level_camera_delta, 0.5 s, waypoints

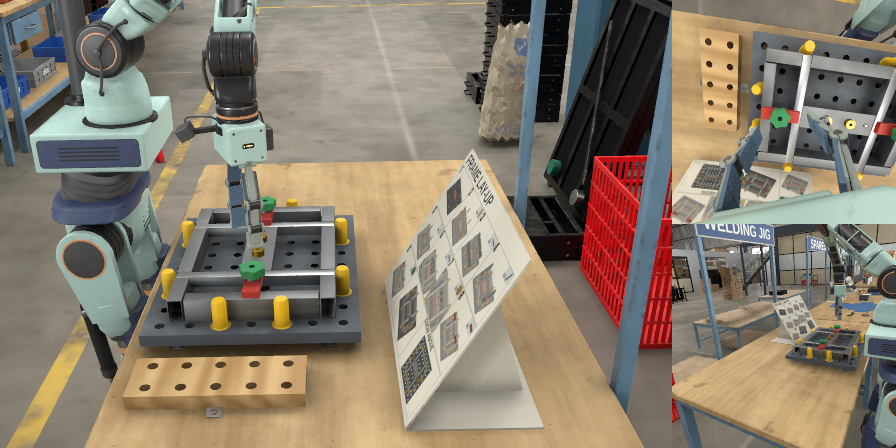R -156 518 1116, 0 100 -1, -40 1 92, 80. Base. Camera 1523, -1 42 91, 100 2 0

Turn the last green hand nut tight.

R479429528501416501500 B500500500
